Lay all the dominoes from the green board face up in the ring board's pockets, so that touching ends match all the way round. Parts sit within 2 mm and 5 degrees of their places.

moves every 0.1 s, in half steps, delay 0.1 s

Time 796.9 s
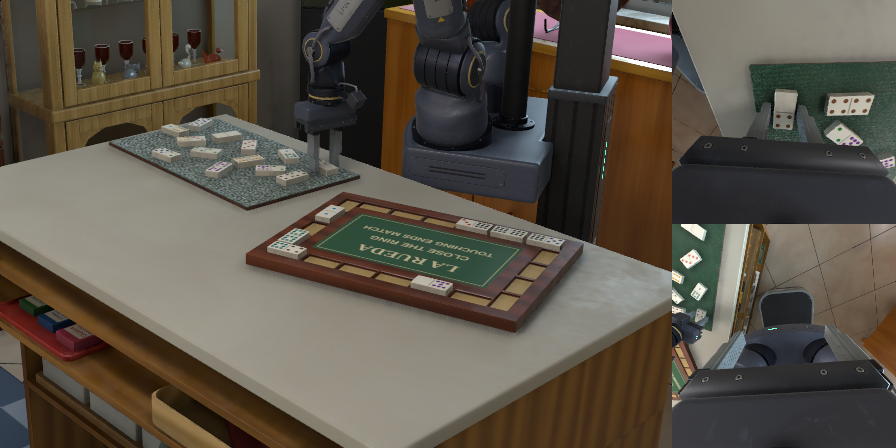C522 R514596828500600500534500594110e580536869 L497669747500600500419500441028e535548718

hold
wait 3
L502478499
L501458497
L503456489500498500500
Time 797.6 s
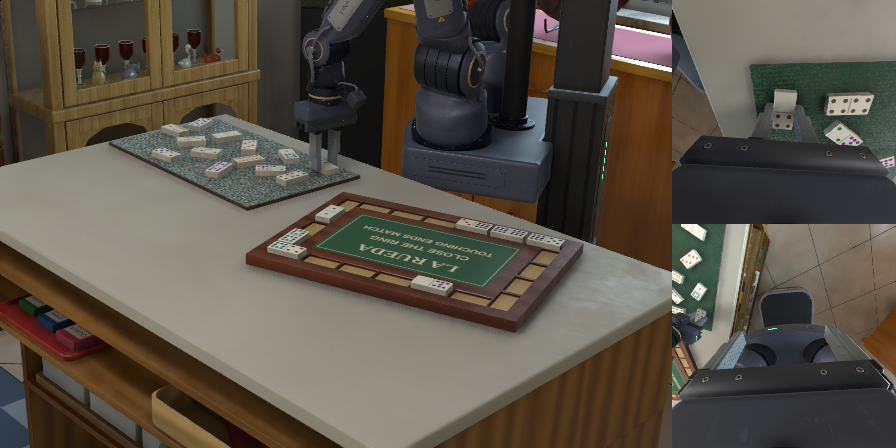C522 R514596828500600500534500594110e580536869 L497667747500600500419500441027e536547720

L505466479
L507476456501496502500
L509482435500492500500
L512490410500490500500
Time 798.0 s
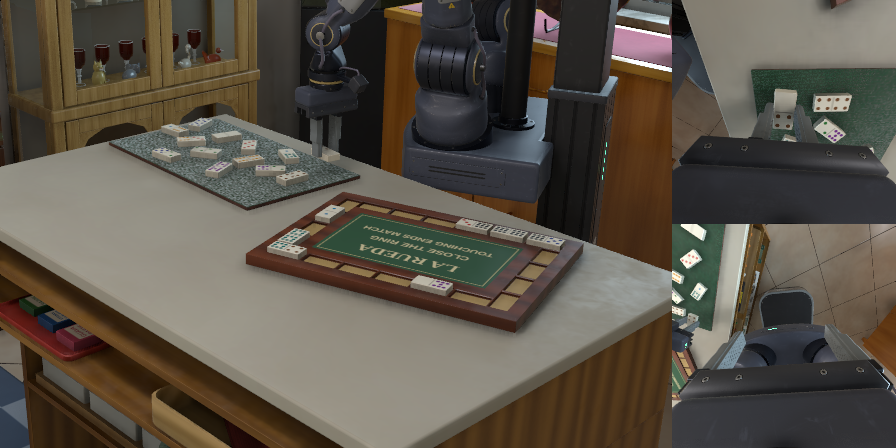C522 R514596828500600500534500594110e580536869 L498660742500600500420500440027e545539733

L513494390500488500500
L517496376500486500500
L519498371497486499500
L520498364497486499500
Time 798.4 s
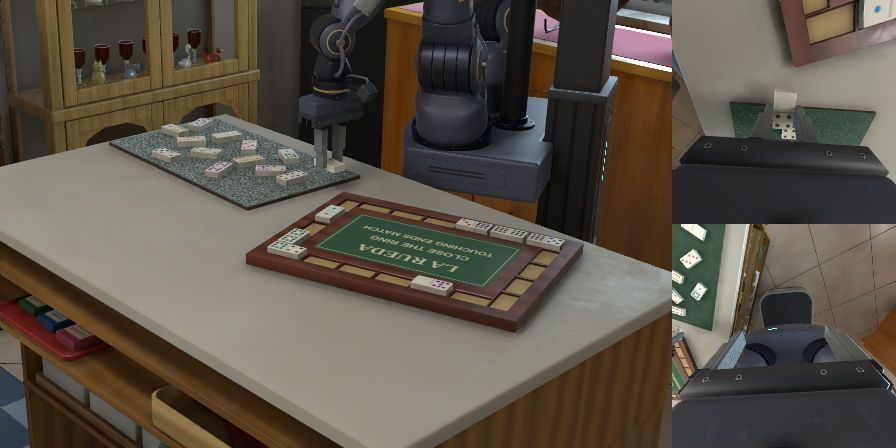C522 R514596828500600500534500594110e580536869 L500659721500600501426500433027e546538736

L518498365498486501500
L519498366500486500500
L519500366499486498500e505532430
L518500365497484499500
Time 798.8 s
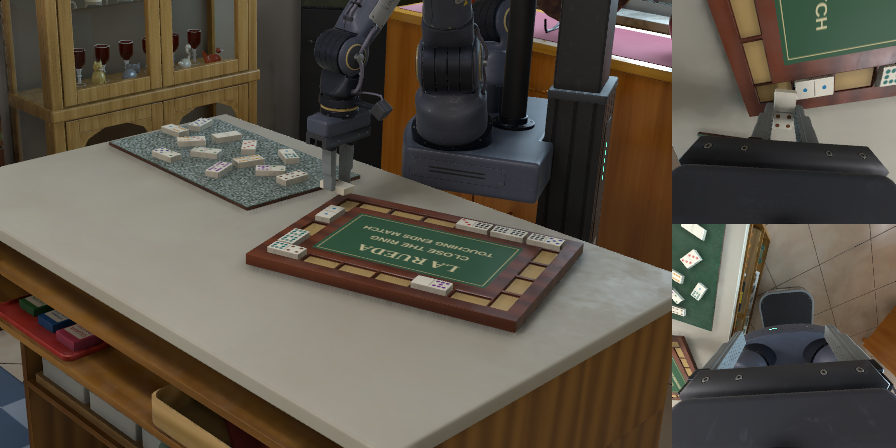C522 R514596828500600500534500594110e580536869 L505658688500600501435501424027e545544722

L518498365498484501500
L516498366498486501500
L516500366498486501500
L516500377498486501500e507556431
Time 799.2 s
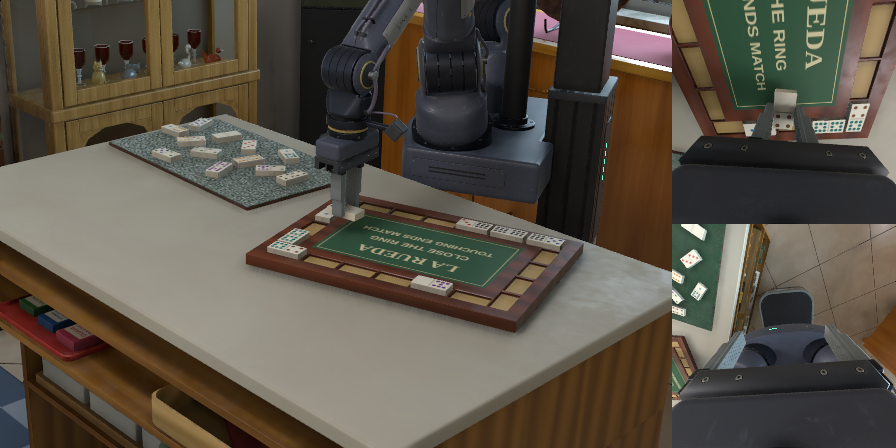C522 R514596828500600500534500594110e580536869 L508658663500600501442500418027e546551711

L515502389499486498500e507558436
L513506408499490498500
L509508426498492501500
L507508449498494501500
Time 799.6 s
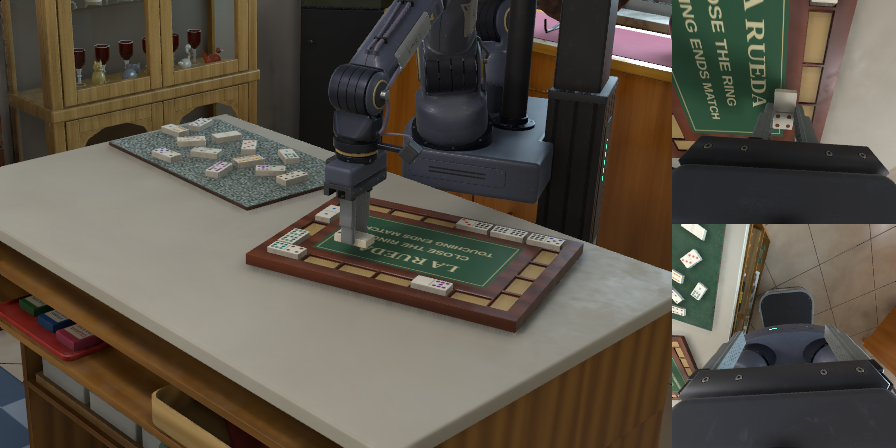C522 R514596828500600500534500594110e580536869 L511659639500600501450501413027e547563697

L505508466498496501500
L502508481
L502506490
hold
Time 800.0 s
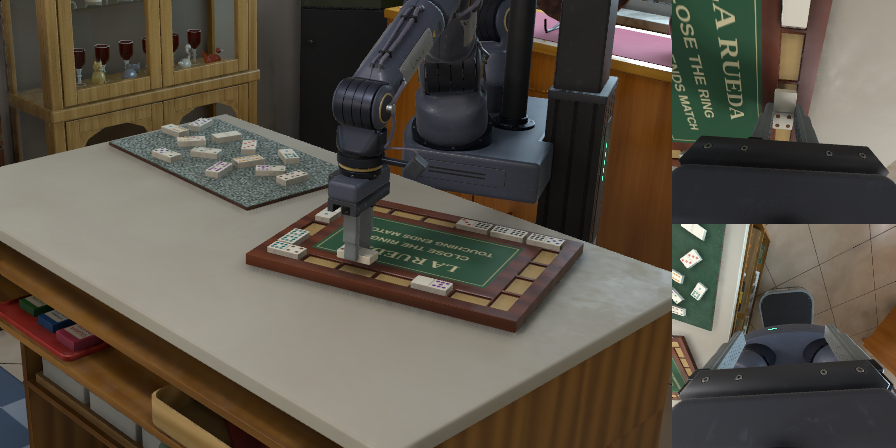C522 R514596828500600500534500594110e580536869 L512662630500600500453500412027e546569692

hold
L501498502
hold
L501500502500498500500
L501508502
L501518502
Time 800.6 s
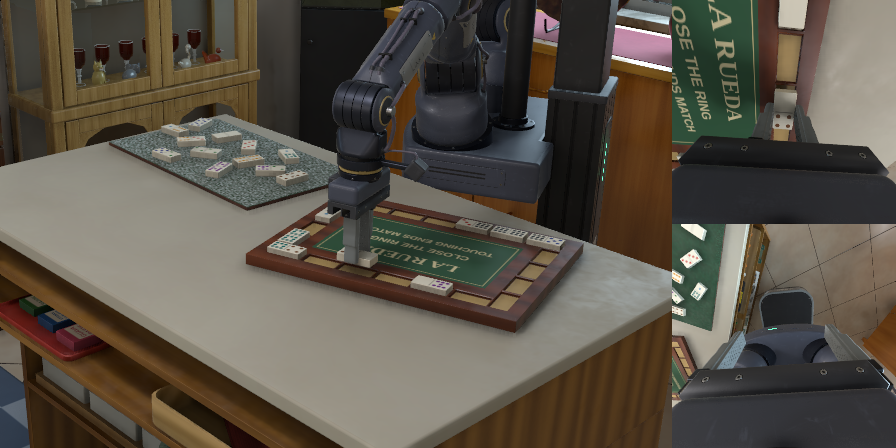C522 R514596828500600500534500594110e580536869 L512662630500600500453500412027e546569692

L503518501
L503514501
L501508502
L501506502
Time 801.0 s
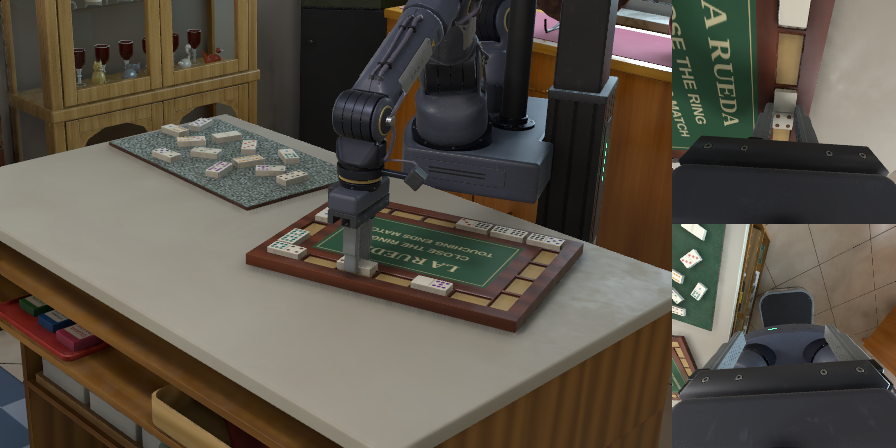C522 R514596828500600500534500594110e580536869 L512666630500600500454500411027e546571691

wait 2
L501500502500500500510
hold
L501498502
hold
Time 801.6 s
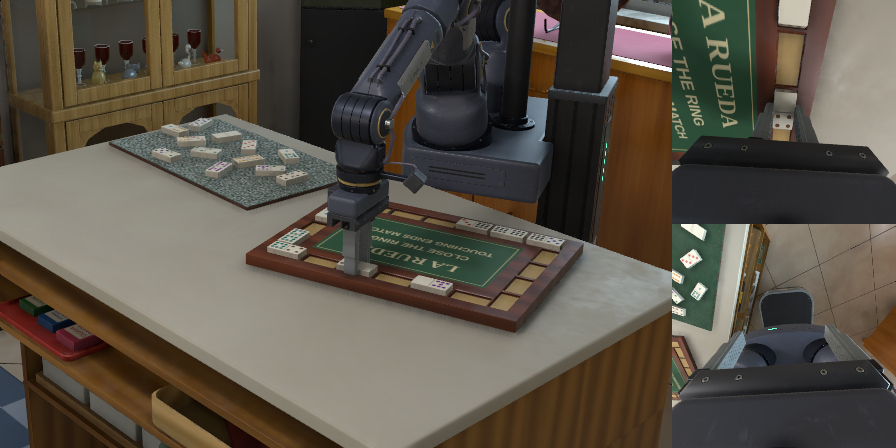C522 R514596828500600500534500594110e580536869 L512667630500600500454500411031e545571691

hold
hold
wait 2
L503484501
L501470502
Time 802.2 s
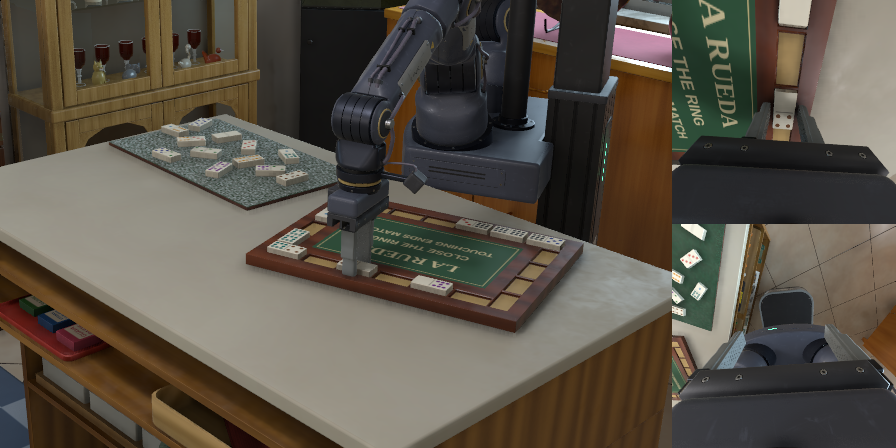C522 R514596828500600500534500594110e580536869 L512667630500600500454500411037e546571691

L496466509
L487470523
L475478538500502500500
L465484554500504500500e494474523
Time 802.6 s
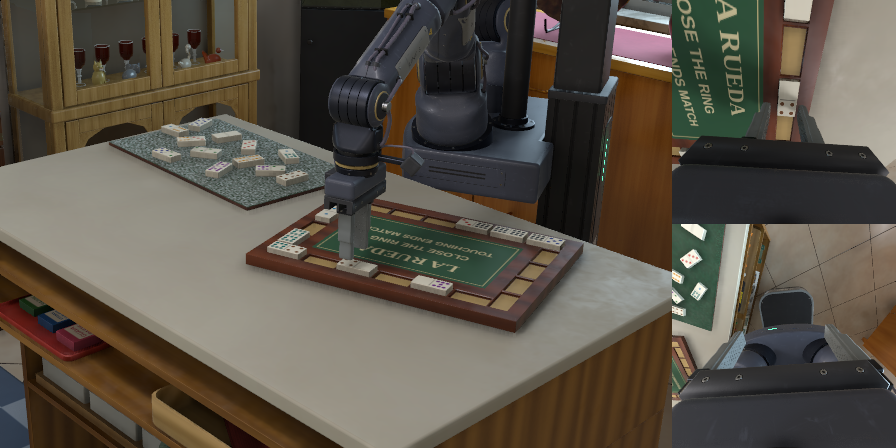C522 R514596828500600500534500594110e580536869 L509660634500600500453500412037e545566695

L451490575500504500500e490470528
L440492589500504500500e483468533
L431494601500506500500
L428498609500506500500
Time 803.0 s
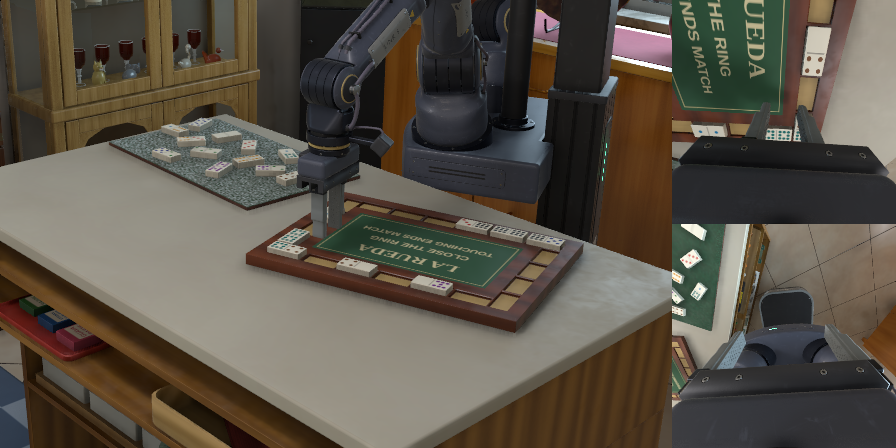C522 R514596828500600500534500594110e580536869 L498659649500600500451500413037e543561700

L427498612500506500500
L425498613501506502500
L425498608501506502500e475492517
L425498608e474498511
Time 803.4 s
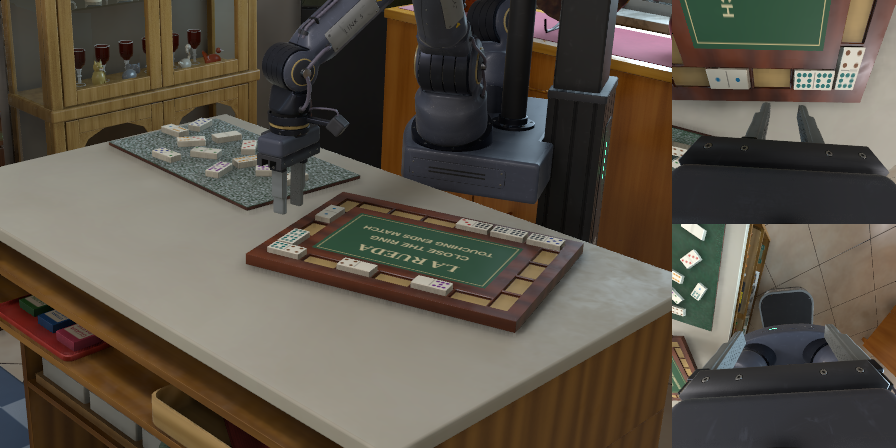C522 R514596828500600500534500594110e580536869 L482659672500600499447499415037e537555707

L426498610502506499500
L428498609502506499500
L427498612500506500500
L426498610501506502500
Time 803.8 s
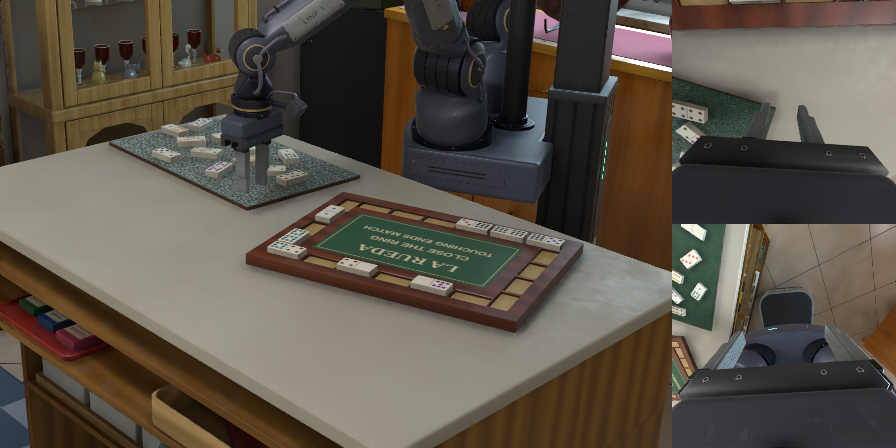C522 R514596828500600500534500594110e580536869 L466659695500600500444500417037e530555710

L426498610501506502500e449522506
L424498611500506500500e441528508
L427498612500506500500e436530515
L427498612501506502500e430530522
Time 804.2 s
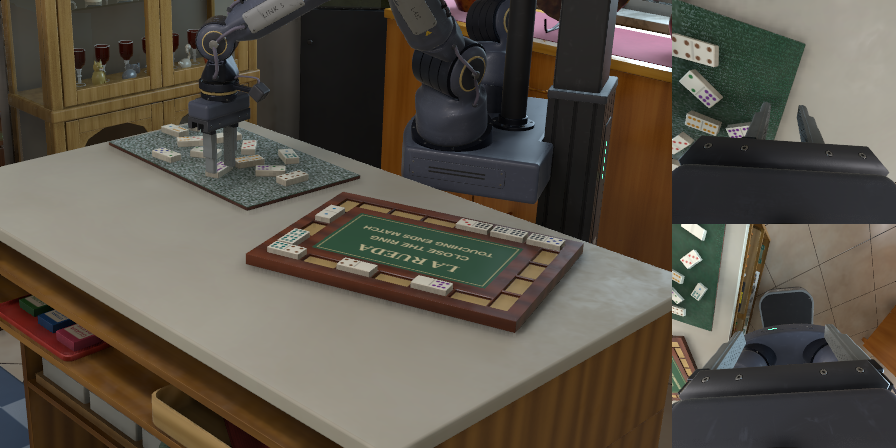C522 R514596828500600500534500594110e580536869 L450659718501600500440500420037e519560712

L427498612501506502500e427534529
L426498610500506500500e424538537
L432500600500504500500e429540541
L438502593501504502500e435538545
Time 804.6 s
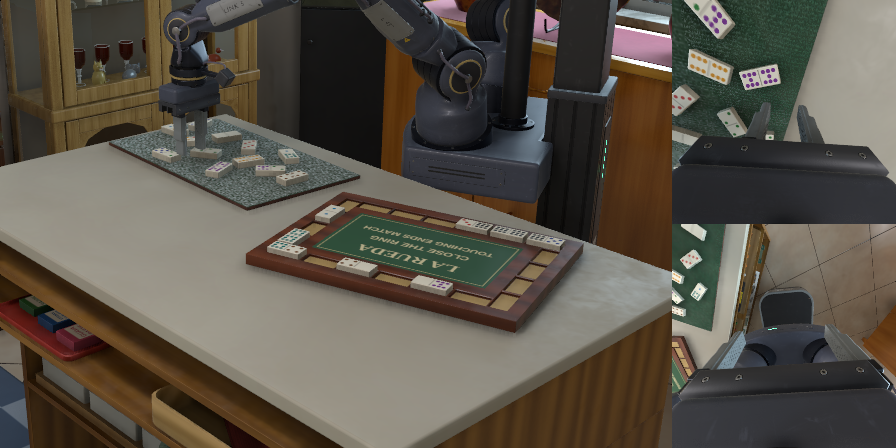C522 R514596828500600500534500594110e580536869 L434659741501600500437501422037e503567718

L450508578499504503500e447534541
L460512563499504503500e455532535
L472514546
L480514531500502500500
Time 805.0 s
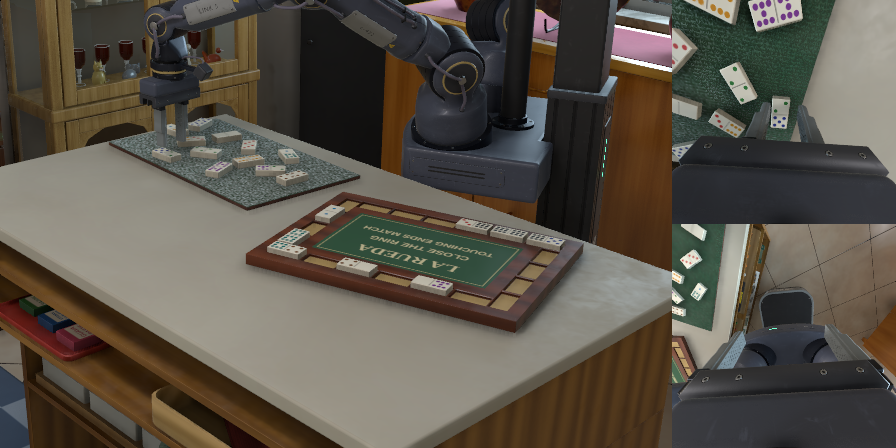C522 R514596828500600500534500594110e581536869 L423661756500600500435500424037e492574726

L490512516
L496506509
L502502504
hold
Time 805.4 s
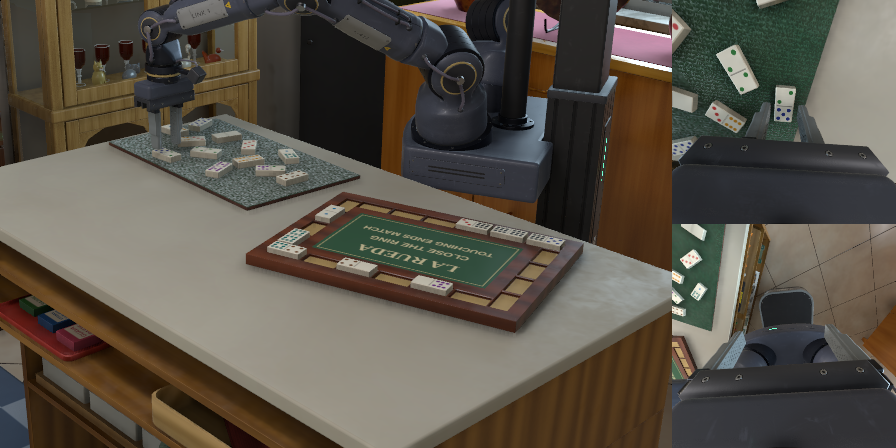C522 R514596828500600500534500594110e581536869 L421664759500600500434500425037e488577729

hold
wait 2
L500510500
L500522500
L500524500
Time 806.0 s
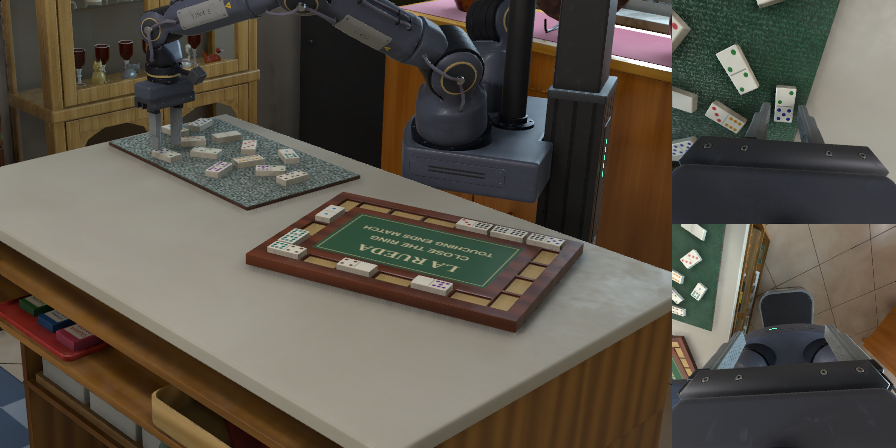C522 R514596828500600500534500594110e580536869 L421664759500600500434500424037e488578729

L502516499
L503508501
hold
hold
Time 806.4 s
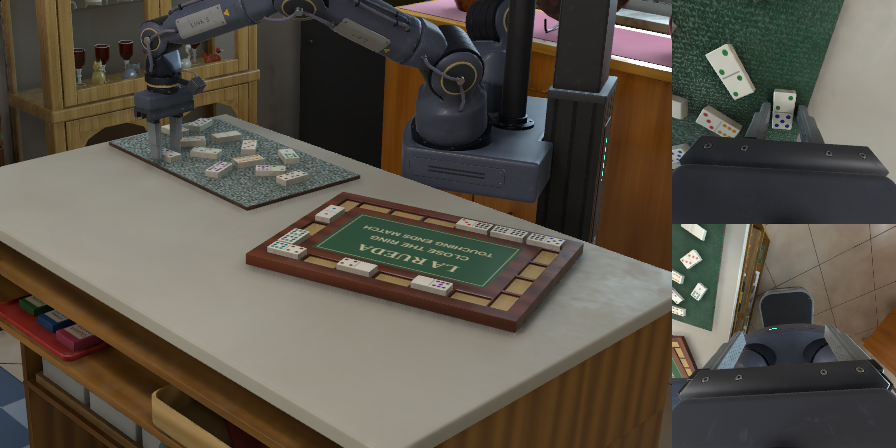C522 R514596828500600500534500594110e580536869 L421669759500600500434500424037e486580729

L503496501501500502478
L503498501
hold
hold
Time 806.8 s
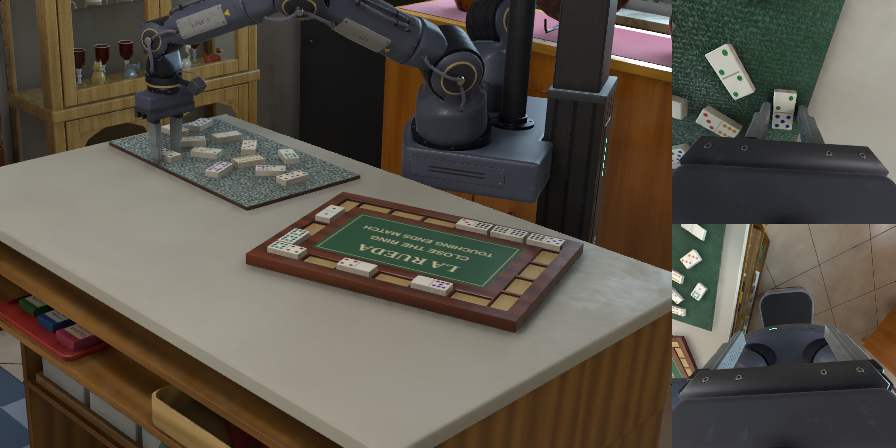C522 R514596828500600500534500594110e580536869 L421669759499600500435500424032e487579729

hold
hold
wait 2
L503478501
L504460500
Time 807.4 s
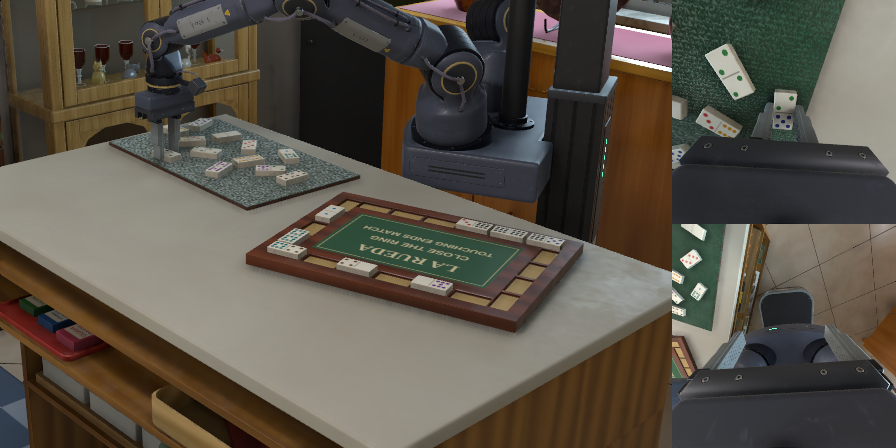C522 R514596828500600500534500594110e580536869 L421668759500600500434500424027e487579729

L511456495500502500500
L520464487500506500500
L535474473500510500500e529478474
L551482460500512500500e542472463
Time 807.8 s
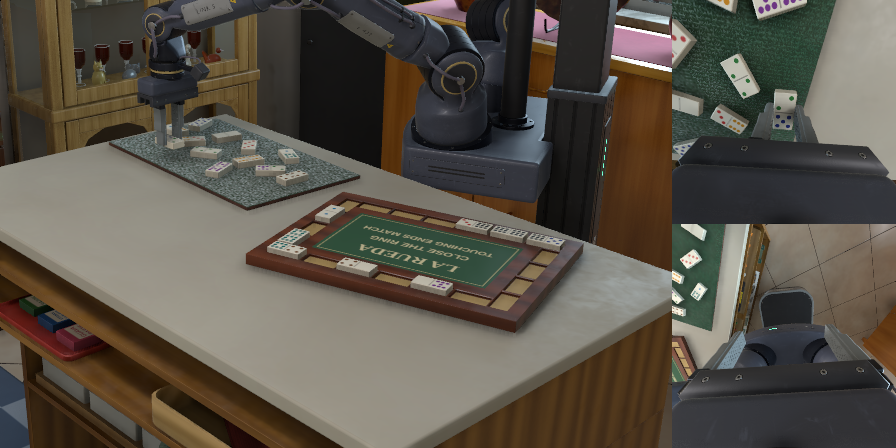C522 R514596828500600500534500594110e580536869 L425660756499600500431500427027e492573727

L572488443500516500500e557462457
L587492433500520500500e569454455
L598496425499524498500e582452458
L605496419499524498500e588452466
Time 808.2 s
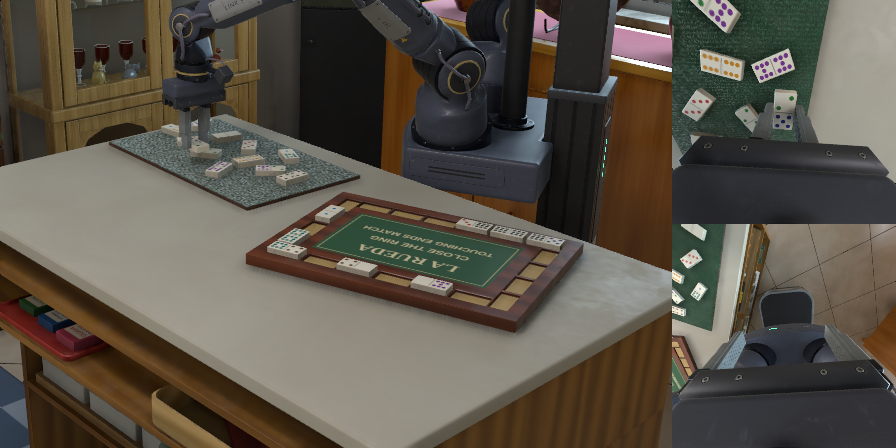C522 R514596828500600500534500594110e580536869 L439659745499600500423499436027e502566719

L605498419502524499500e591452476
L609498415500526500500e592450486
L606498418499526498500e585454499
L606498418499526498500e581456512
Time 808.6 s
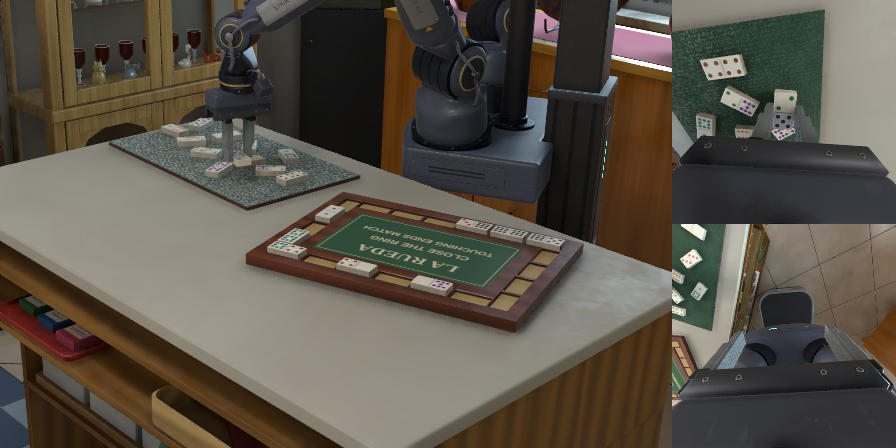C522 R514596828500600500534500594110e580536869 L461659727499600500413499451027e522556714

L607498416500526500500e577458523
L607498416500526500500
L607498416499526498500
L606498418499526498500
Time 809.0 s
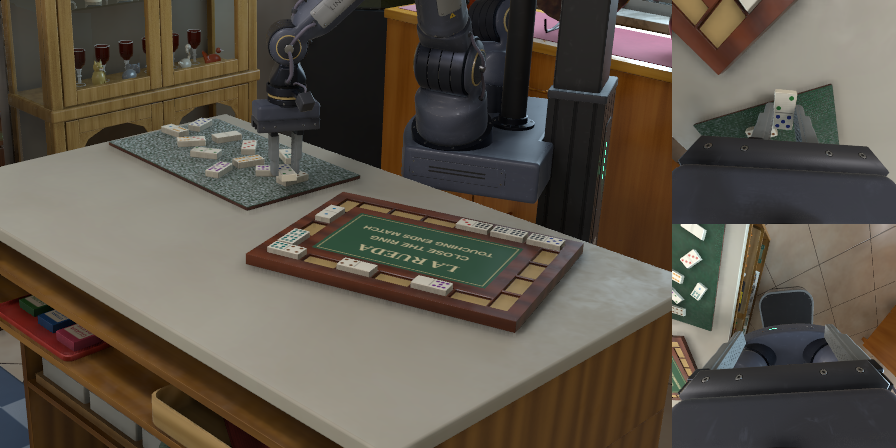C522 R514596828500600500534500594110e580536869 L483659709499600500405500468027e538547719

L608498417500526500500
L605496416500526500500
L607498416499526498500
L604498417499526498500
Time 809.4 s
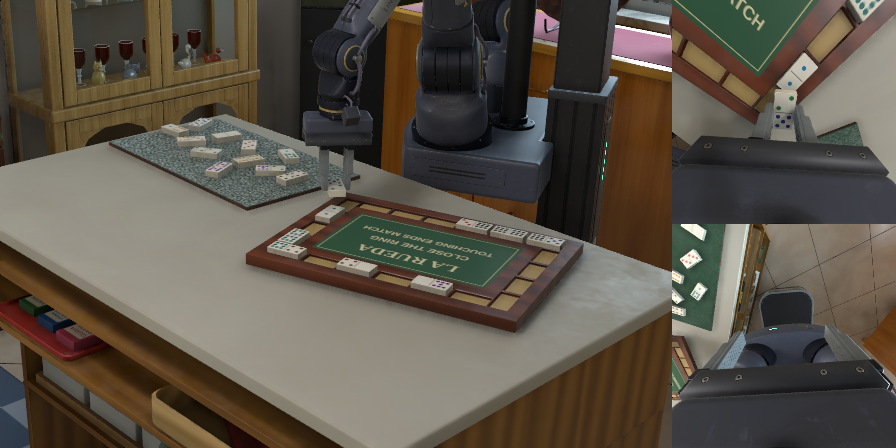C522 R514596828500600500534500594110e580536869 L506659692499600500401500486027e544542726

L607498416500528500500
L608498417500528500500
L608498417499526498500e500514473
L607498416499526498500e496518466
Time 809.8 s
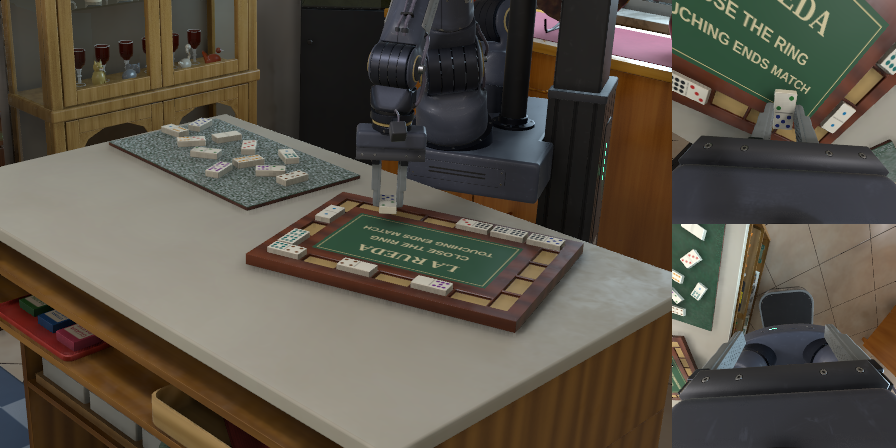C522 R514596828500600500534500594110e580536869 L528659674500600501400500505027e546542725

L605500416498528501500e498524456
L608500417498528501500e506528450
L607498416499528498500e509534444
L605498416499526498500e510540441
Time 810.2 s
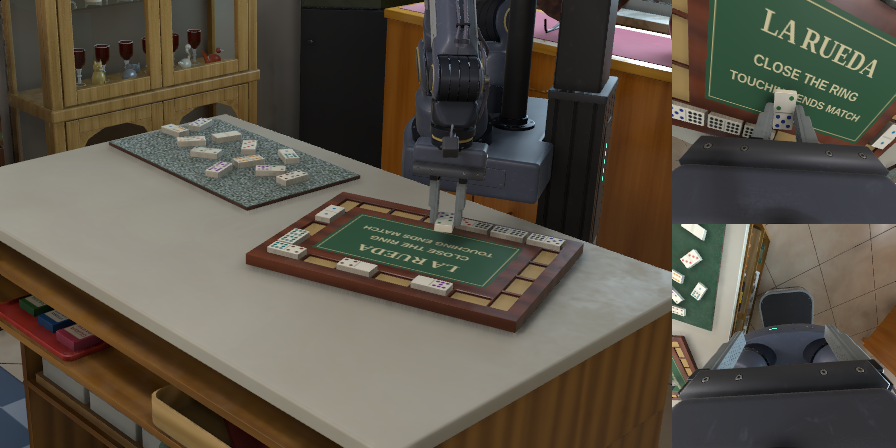C522 R514596828500600500534500594110e580536869 L550659656499600501403499524027e546547716

L597500426498524501500e508542442
L589502432498522501500e511546443
L574506444499518498500e513544451
L559508454499514498500e516540458
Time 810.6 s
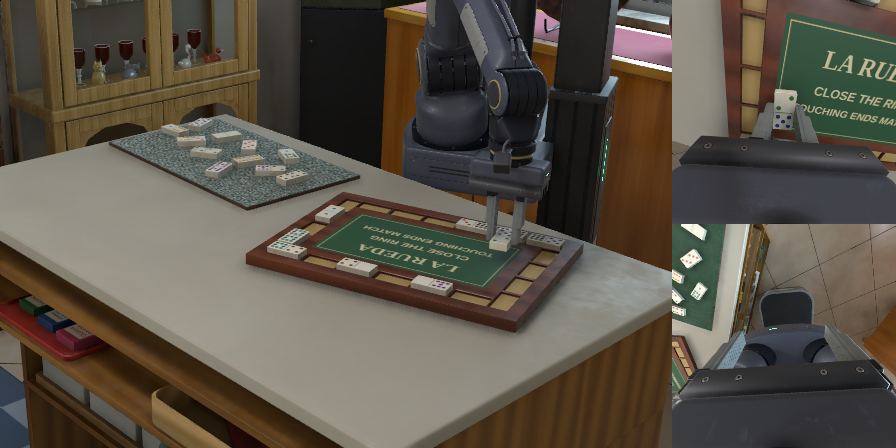C522 R514596828500600500534500594110e580536869 L572659639500600501409500541027e549558701

L543510466500510500500e516530469
L529510478498506501500e509524478
L517508489498504501500e499518485
L507504496e494510492
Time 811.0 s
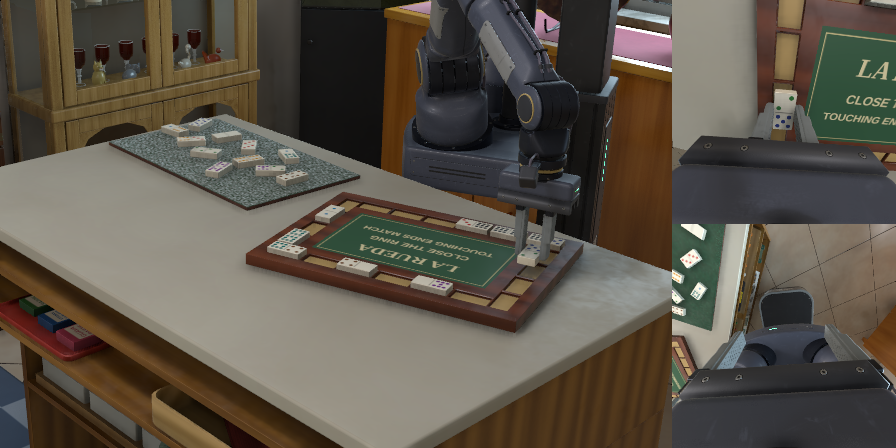C522 R514596828500600500534500594110e580536869 L578662634499600500411499546027e551563696

L502500499499502498500
hold
hold
hold
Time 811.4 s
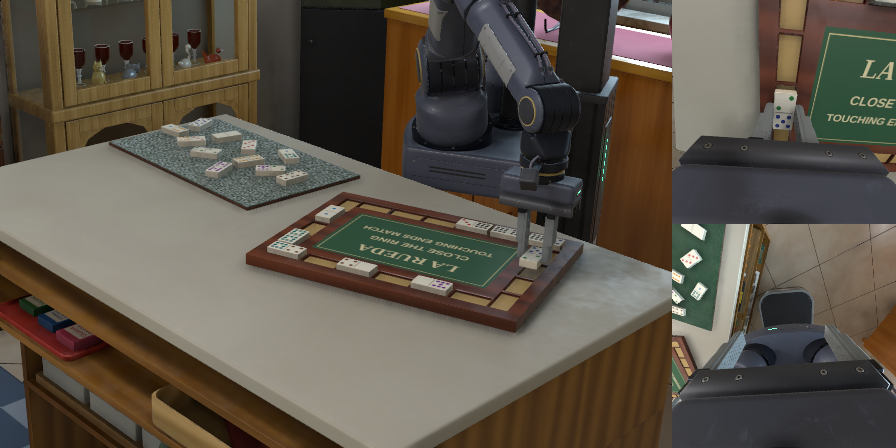C522 R514596828500600500534500594110e580536869 L579662634500600500412500547027e550564695

L501510502
L500520500500498500500
L500520500
L500512500
L501506502
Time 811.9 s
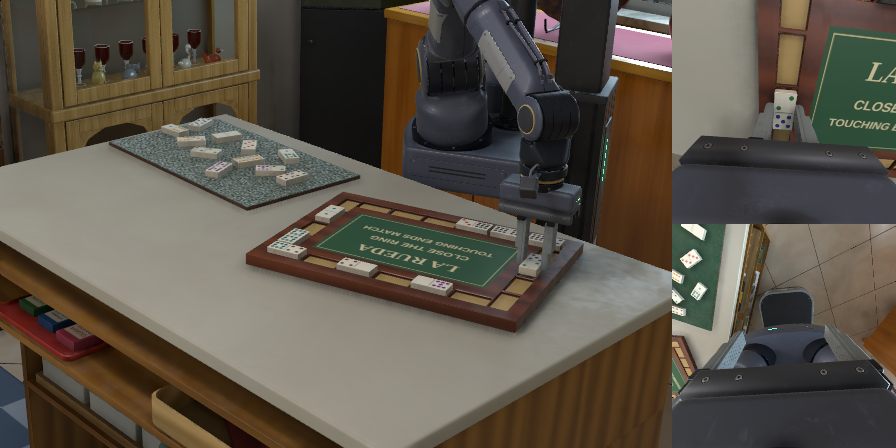C522 R514596828500600500534500594110e580536869 L579665633500600500411500546027e551566694

L501506502
L501506502
hold
hold
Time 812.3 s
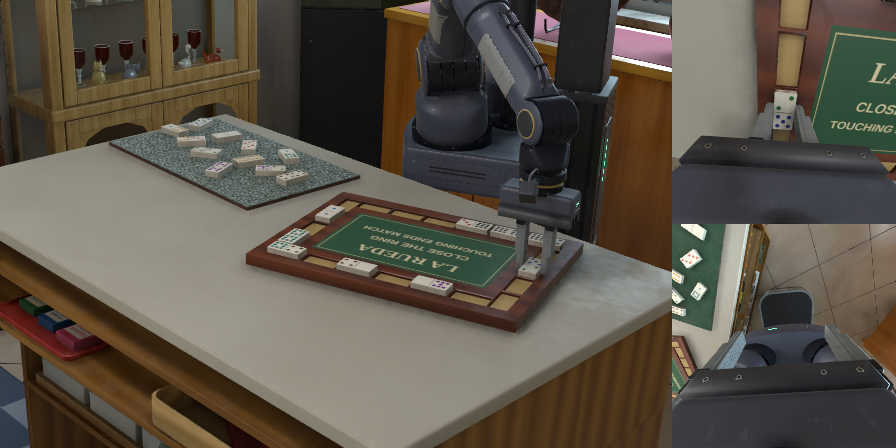C522 R514596828500600500534500594110e580536869 L579667634500600500411500546027e551566694

L501500502500500500510
L501498502
hold
hold
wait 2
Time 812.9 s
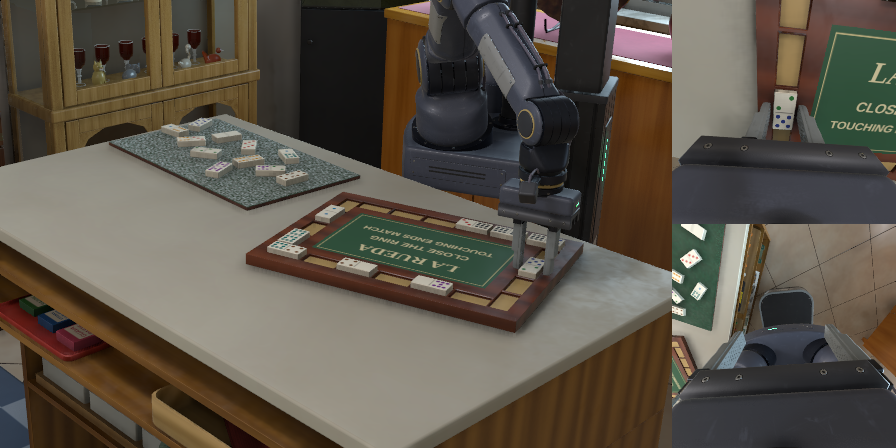C522 R514596828500600500534500594110e580536869 L579667634500600500411500546037e551566694

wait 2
L501484502
L499470503
L494464510
L484472522500502500500
L472480537500504500500
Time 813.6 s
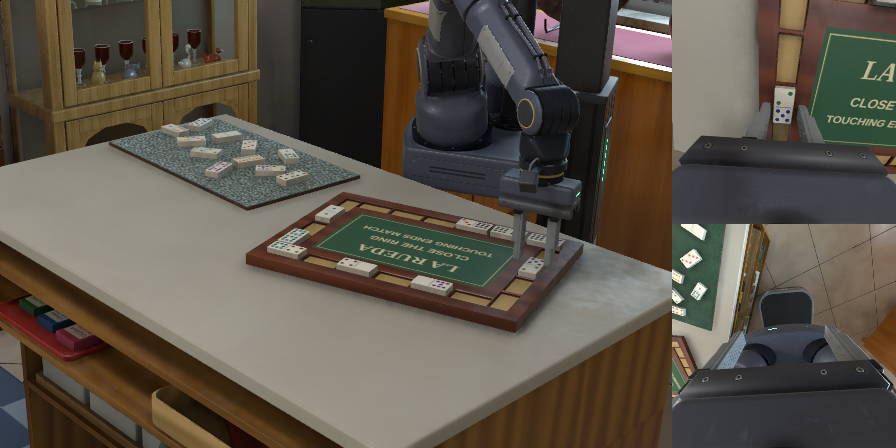C522 R514596828500600500534500594110e580536869 L578662634500600500411500546037e550564696

L459484552500506500500
L444488570500506500500
L428492587501508502500
L420496598501510502500
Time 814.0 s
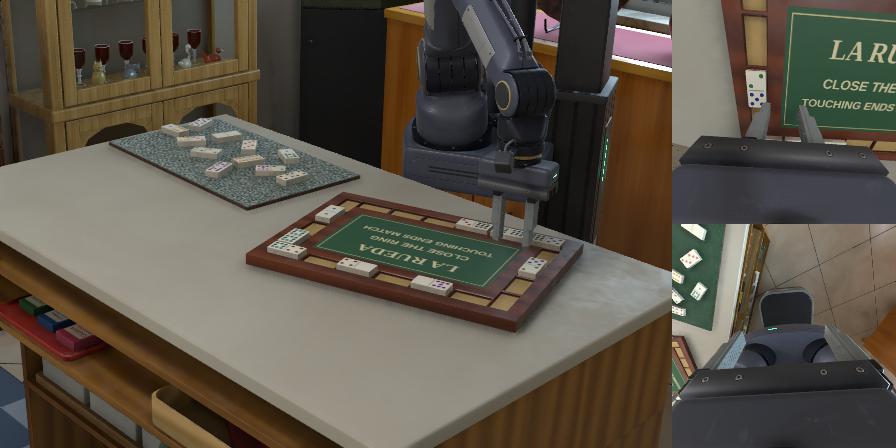C522 R514596828500600500534500594110e580536869 L570659644501600500413501549037e546556705

L414498605500510500500
L415498607500510500500
L414498607500510500500
L414498607502510499500
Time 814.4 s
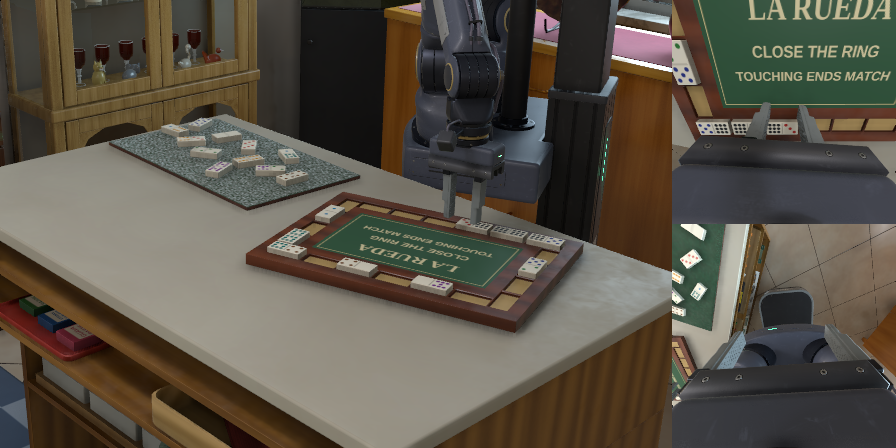C522 R514596828500600500534500594110e580536869 L550659668500600500417500556037e543543725

L414500605503510501500
L415500607501512502500
L415498607501512502500
L414498605500510500500
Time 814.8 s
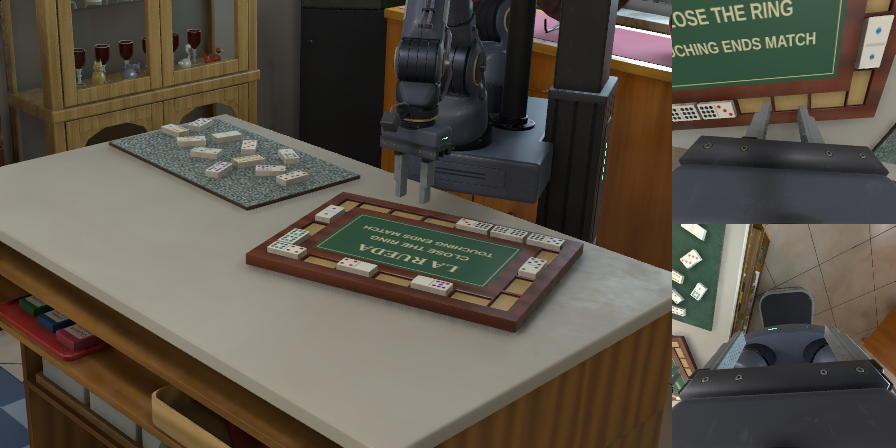C522 R514596828500600500534500594110e580536869 L533659687500600500421500562037e546539734

L414498605500510500500
L414498605503510501500
L412498608503510501500
L414500605503508501500
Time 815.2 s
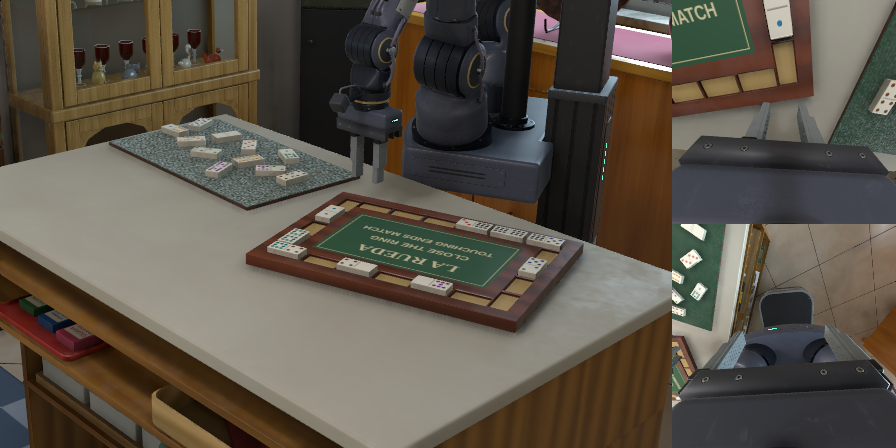C522 R514596828500600500534500594110e580536869 L515658710501600499427501568037e550537740

L414500607501510502500
L413500606501510502500
L414500605503510501500
L411500607503510501500e424536445
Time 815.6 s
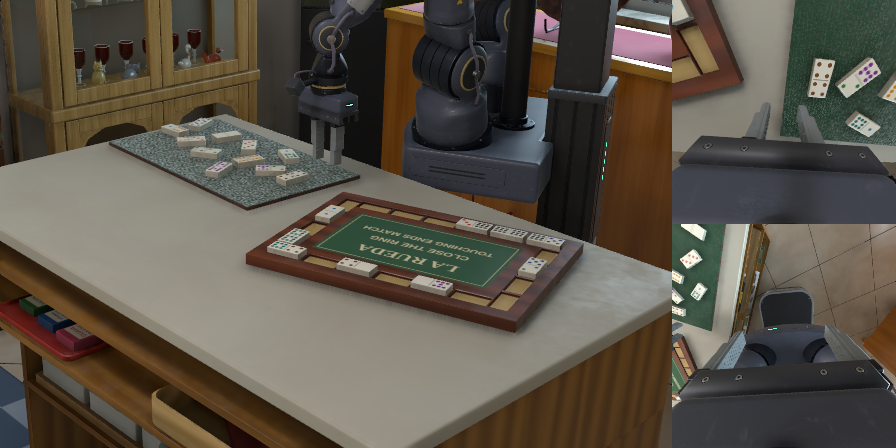C522 R514596828500600500534500594110e580536869 L497659731500600499432501573037e546539733

L413498606501508502500
L414498605501508502500
L412498608500510500500
L413500606500510500500
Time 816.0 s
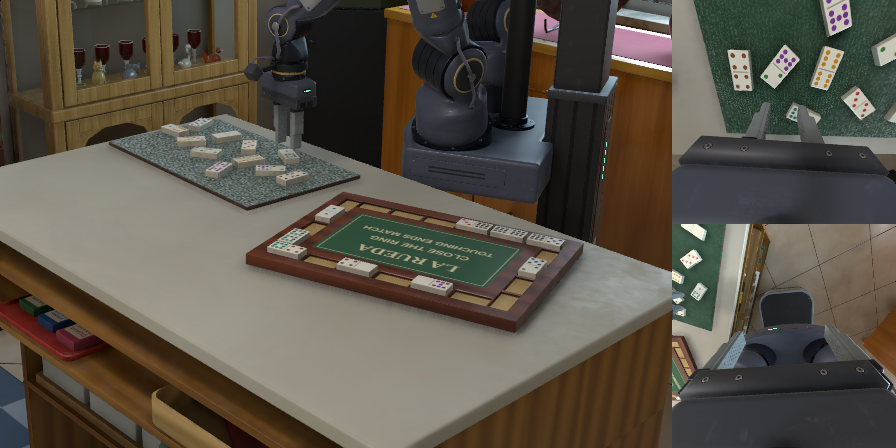C522 R514596828500600500534500594110e580536869 L478658754500600500437500578037e528547724

L418500603501510502500
L421502599501510502500e405554529
L429504589501508502500
L441508573501506502500
